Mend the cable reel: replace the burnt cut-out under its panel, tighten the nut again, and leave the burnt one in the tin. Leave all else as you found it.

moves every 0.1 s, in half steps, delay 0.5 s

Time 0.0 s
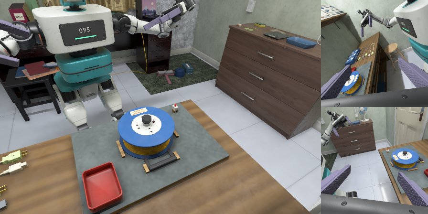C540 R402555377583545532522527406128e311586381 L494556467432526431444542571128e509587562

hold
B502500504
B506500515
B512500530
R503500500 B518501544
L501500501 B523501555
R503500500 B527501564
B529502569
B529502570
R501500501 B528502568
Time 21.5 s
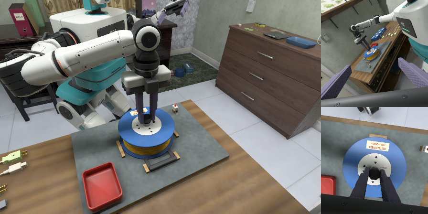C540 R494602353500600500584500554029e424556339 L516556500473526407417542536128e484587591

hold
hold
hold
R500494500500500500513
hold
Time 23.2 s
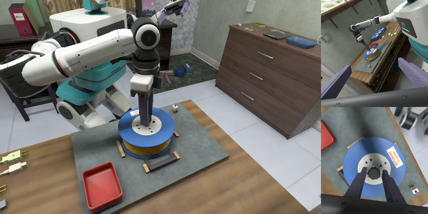C540 R494601353500600500532500595042e424556339 L516556500473526407417542536128e484587591

R500502500501610499500
R500502500500610500500
R500500500500610500500e499490501
R500498500500610500500
R500498500500610500500
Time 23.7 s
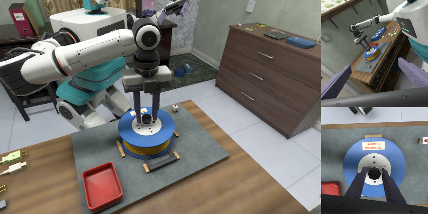C540 R494602353500600500598500519042e424555339 L516556500473526407417542536128e484587591

R500500500500610500500
R500502500500608500500
R500500500501608499500e494492500
R500500500500610500500
R500498500500610500500
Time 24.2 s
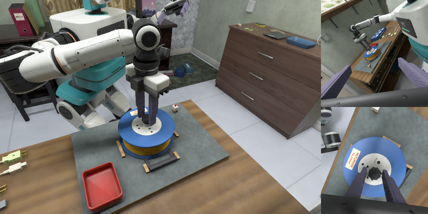C540 R494602353500600500565500424042e423554339 L516556500473526407417542536128e484587591

R500500500500610500500
R500500500500610500500
R500500500500610500500
R500500500500610500500e496488502
R500500500500610500500
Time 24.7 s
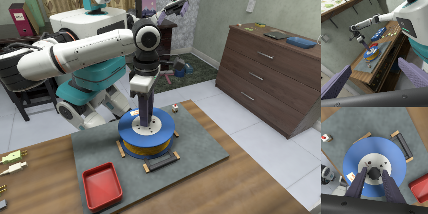C540 R494602353500600500466500406042e423553339 L516556500473526407417542536128e484587591

R500500500500610500500
R500500500500610500500
R500500500500610500500
R500500500500584500460
R500500500500538500460
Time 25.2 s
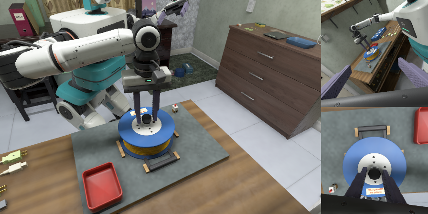C540 R494602353500600500400500494042e422551339 L516556500473526407417542536128e484587591

R500500500500510500460
hold
R500500500500498500490
R500500500500498500490
R500500500500474500490
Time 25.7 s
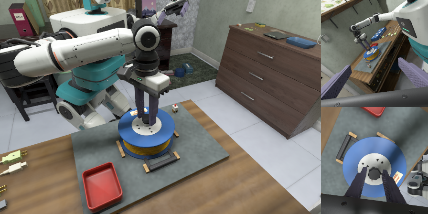C540 R494602353500600500426500568042e422550340 L516556500473526407417542536128e484587591

R500500500500430500500e500500500
R500498500500400500500
R500498500500392500500
R500498500500390500500
R500498500500390500500e503502500
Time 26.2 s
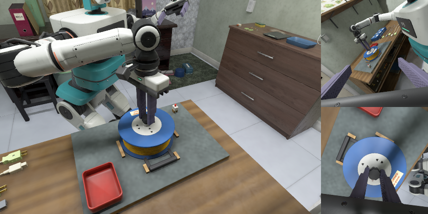C540 R494602353500600500425500566029e422550340 L516556500473526407417542536128e484587591

R500498500500390500500
R500498500500390500500
R500498500500390500500
R500498500499390499500e500500500
R500498500499390499500
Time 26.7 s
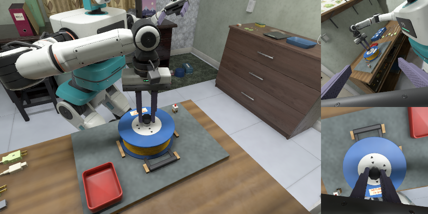C540 R494602353500600501403500477029e422552339 L516556500473526407417542536128e484587591

R500498500499390499500
R500496500499390499500
R500496500499390499500
R500496500499390499500
R500496500499390499500e500498500
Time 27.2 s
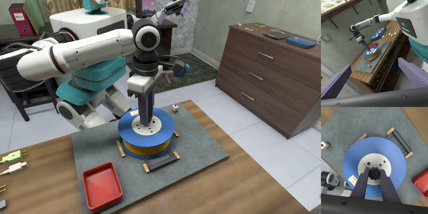C540 R494602353500600501472501404029e423553339 L516556500473526407417542536128e484587591

R500496500500390500500
R500496500500390500500
R500496500499390499500
R500496500500390500500
R500496500500390500500e497498500
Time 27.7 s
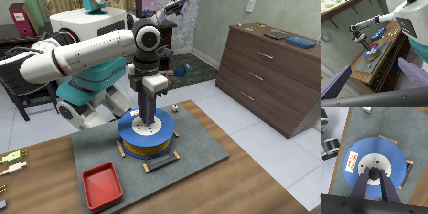C540 R494602353500600500570501429029e423555339 L516556500473526407417542536128e484587591

R500494500501390499500
R500494500500390500500
R500494500500390500500
R501494501501390499500
R501494501500390500500
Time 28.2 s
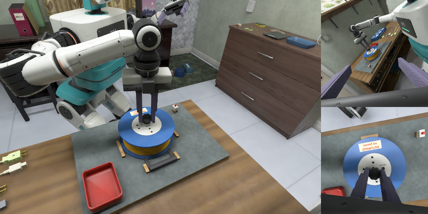C540 R494602353499600500597500526029e424556339 L516556500473526407417542536128e484587591

R499494501500416500500
R499494501501460499500
hold
hold
R499494501500500500513
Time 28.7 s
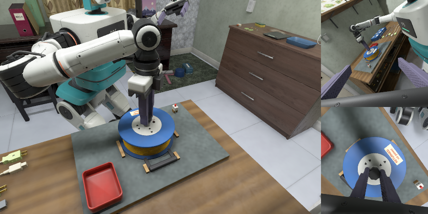C540 R494602353500600500525500597029e424557339 L516556500473526407417542536128e484587591

hold
hold
hold
R500502500501508501500
R500504500500548500500e497494500
R500504500500588500500
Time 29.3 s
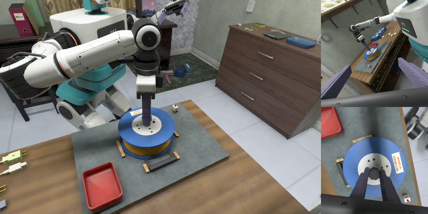C540 R494602353500600500497500600029e424557339 L516556500473526407417542536128e484587591

R500502500500606500500
R500502500500610500500
R500502500500610500500e499490501
R500502500501610499500
R500500500501610499500
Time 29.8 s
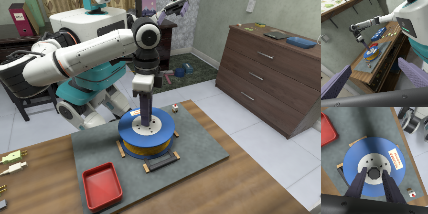C540 R494601353500600500522500598042e424556339 L516556500473526407417542536128e484587591

R500500500500610500500
R500500500500610500500
R500500500500610500500
R500500500501610499500e497492500
R500500500501610499500
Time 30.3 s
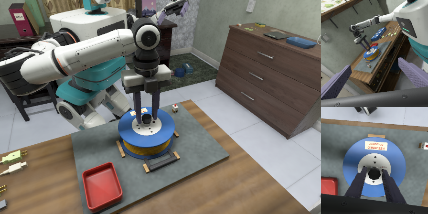C540 R494601353500600500596500529042e423555339 L516556500473526407417542536128e484587591

R500500500500610500500
R500500500500608500500
R500500500500608500500
R500500500500610500500e496490502
R500500500500610500500
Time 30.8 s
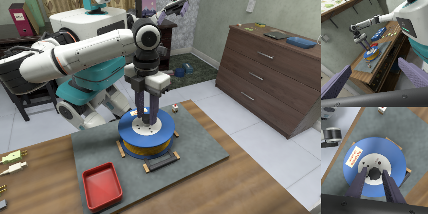C540 R494601353500600500572500431042e423554339 L516556500473526407417542536128e484587591

R500500500500610500500
R500500500500610500500
R500500500500610500500
R500500500500610500500
R500500500500610500500e496490502
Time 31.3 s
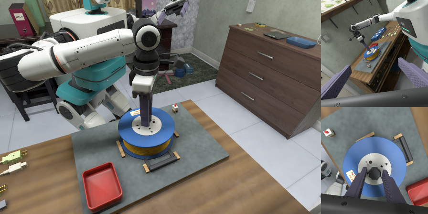C540 R494602353500600500476500403042e423553339 L516556500473526407417542536128e484587591

R500500500500610500500
R500498500500610500500
R500500500500610500500
R500500500500602500460
R500500500500562500460
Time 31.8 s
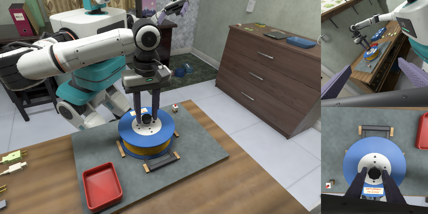C540 R494602353500600500401500484042e422551339 L516556500473526407417542536128e484587591

R500500500500520500460
hold
R500500500500500500471
hold
R500500500500492500500
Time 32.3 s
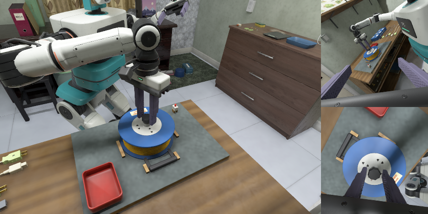C540 R494602353500600500425500566042e422550340 L516556500473526407417542536128e484587591

R500500500500452500500e500498500
R500500500500410500500
R500500500500392500500
R500500500500390500500
R500498500500390500500e500500500
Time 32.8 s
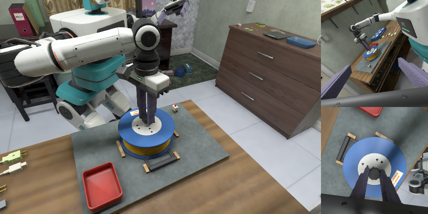C540 R494602353500600500427500568029e422550340 L516556500473526407417542536128e484587591

R500498500500390500500
R500498500500390500500
R500498500500388500500
R500498500500388500500
R500498500500390500500
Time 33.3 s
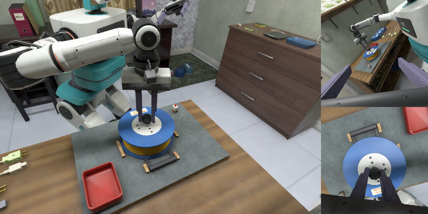C540 R494601353500600500401500487029e422551339 L516556500473526407417542536128e484587591

R500498500500390500500e500500500
R500498500500388500500
R500498500500388500500
R500496500500390500500
R500496500500390500500
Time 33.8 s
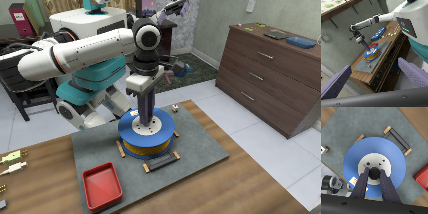C540 R494601353500600501464500407029e423553339 L516556500473526407417542536128e484587591

R500496500500390500500e500502500
R500496500500390500500
R500496500500388500500
R500496500500388500500
R500496500500390500500e497498500
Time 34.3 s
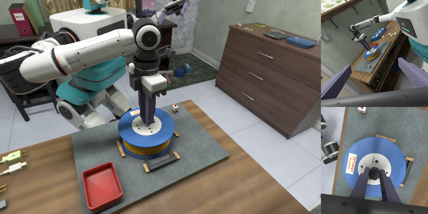C540 R494601353500600500564501423029e423554339 L516556500473526407417542536128e484587591

R500496500500390500500
R500494500500388500500
R500494500500388500500
R500494500500398500500
R499496501500438500500
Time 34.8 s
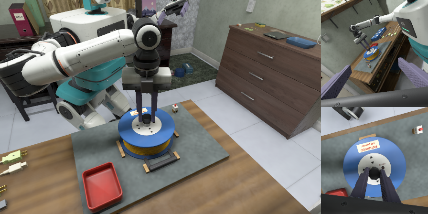C540 R494601353500600500598500519029e424556339 L516556500473526407417542536128e484587591

R499502501500478500500
R500502500
hold
R500498500
R496484499500504500500e499486501
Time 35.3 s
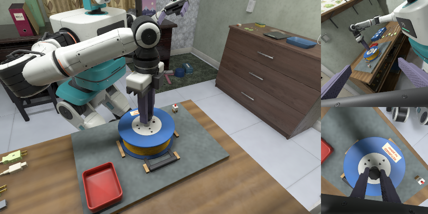C540 R494600353500600500538500592029e424556339 L516556500473526407417542536128e484587591

R489470495500512500500e487472502
R453480477500540500500e452480493
R417500459500572500500
R398512450503590500500
R396520447501594501500
R403540451501588501500
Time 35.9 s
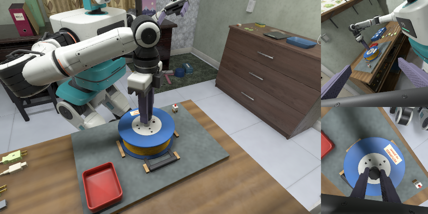C540 R494599353500600500535500594029e424555339 L516556500473526407417542536128e484587591

R416562461501574501500
R449582476500546503500
R481592491
R497574497500502500500
R500544500500500497519
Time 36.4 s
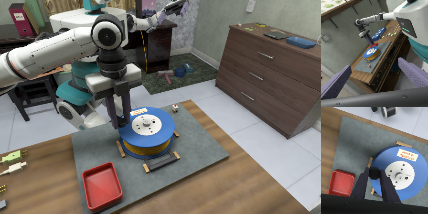C540 R473599342501600500586499552029e402557336 L516556500473526407417542536128e484587591

R500518500
R500504500500500500500
hold
hold
hold
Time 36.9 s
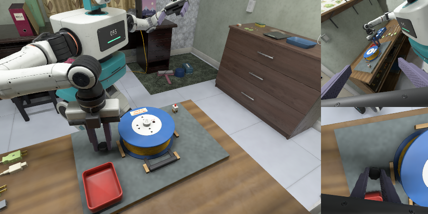C540 R461620336500600500598500517029e387565337 L516556500473526407417542536128e484587591

hold
hold
hold
hold
R501482499
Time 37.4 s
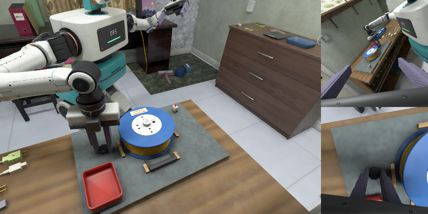C540 R461622336500600500599500517035e386566337 L516556500473526407417542536128e484587591

R501460499
R501434501
R503416503500506500500e518478498
R514412508497530497500e528474497
R529420513497556494500e534474496
R540446519498576490500e532476498
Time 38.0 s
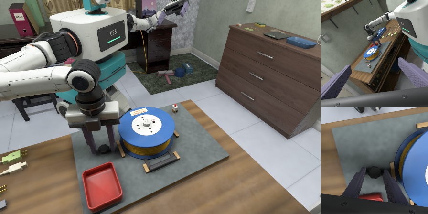C540 R461619336500600500599500517048e386565337 L516556500473526407417542536128e484587591

R547470520498588487497e528480499
R549486522498594484500
R550492523501594482500
R549498522504594482500
R549500522508594480500
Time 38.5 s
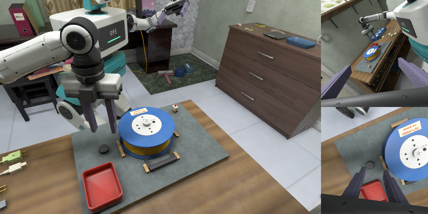C540 R465598338504600498599496487048e392560336 L516556500473526407417542536128e484587591

R550500523508592477500
R550498523509592476500e521490501
R549500522512592476500e523486502
R547504520515590476500
R543526519514578477497
